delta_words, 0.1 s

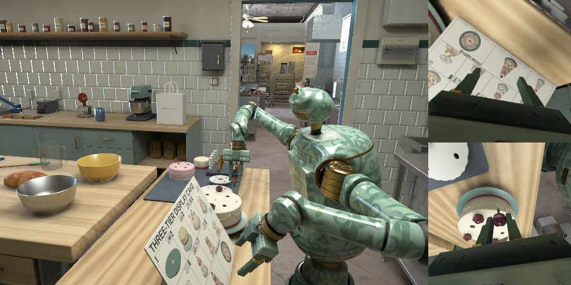R 94 472 1190, -8 92 -38, 98 0 -21, 27. L 80 503 702, -51 81 29, 2 34 -94, 80. Base. Camera 637, 0 26 97, 100 -1 0

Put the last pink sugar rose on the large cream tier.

R left 1 up 9 near 54 tipnear 1 ccw 7 close 26 L right 0 B500500500
